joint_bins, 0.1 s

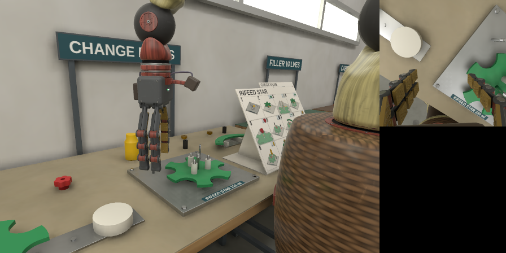R joints -14 7 40 107 -3 26 2, 457 104 952, 0 -2 -100, 25 -97 2, 93. Torso joints 310. Base. Camera 182 525 1140, 41 -88 -23, -90 -43 2

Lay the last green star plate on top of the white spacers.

119 135 126 120 128 131 146 249 128 128 128 128
